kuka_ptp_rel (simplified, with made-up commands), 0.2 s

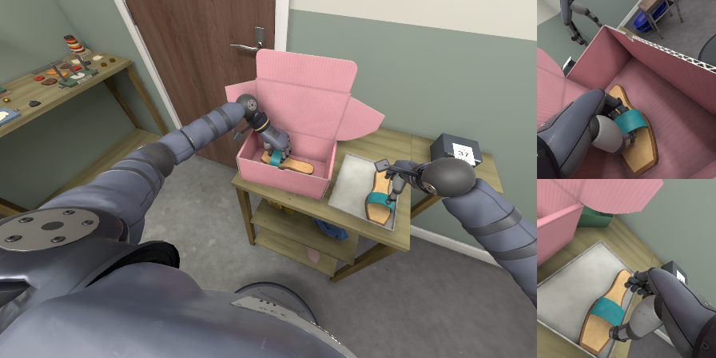R joints 48 44 -54 115 33 -85 53, 542 -181 103, 1 -5 -100, 100 4 1, 75, tips 15 2 125, 21 92 126, 4 92 125, -12 93 122, -27 93 108. L joints 51 37 -50 73 91 -75 -75, 580 189 31, 10 -2 -99, 6 100 -2, 9, tips 15 -32 123, 21 -61 124, 4 -52 124, -12 -58 121, -27 -60 109. Torso joints 663. Base. Camera 117 28 584, 53 23 -82, 39 -92 0

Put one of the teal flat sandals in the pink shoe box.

R: PTP_REL {A1 -0.69, A2 -0.07, A3 -0.24, A4 -0.23, A5 -0.71, A6 0.63, A7 0.14}
R: GRIP(73.7)
R: SET_thumb({thumb_x 0.0, thumb_y 1.9, thumb_z -0.2})
R: SET_index({index_x 0.0, index_y -2.3, index_z 0.0})
R: SET_middle({middle_x 0.0, middle_y -2.4, middle_z 0.0})
R: SET_ring({ring_x 0.0, ring_y -2.4, ring_z 0.0})
R: SET_little({little_x -0.4, little_y -2.5, little_z 0.2})
L: PTP_REL {A1 0.02, A2 -0.02, A3 0.00, A4 -0.05, A5 0.01, A6 -0.02, A7 -0.02}
L: GRIP(0.0)
L: SET_thumb({thumb_x 0.9, thumb_y 2.6, thumb_z 1.1})
L: SET_index({index_x 0.5, index_y -1.1, index_z 0.2})
